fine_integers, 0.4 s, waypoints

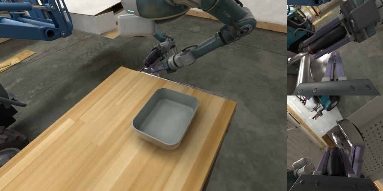R 66 -40 902, 92 40 0, -26 59 -77, 30. L 33 -38 844, 31 -76 -57, -93 -12 -35, 4. Camera 419 609 1395, -30 -66 -69, -84 53 -14
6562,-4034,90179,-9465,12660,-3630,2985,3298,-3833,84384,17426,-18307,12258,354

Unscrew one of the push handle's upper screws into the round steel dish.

6902,-3860,90028,-15149,7291,-11027,0,3422,-3765,84437,17410,-18348,12316,0
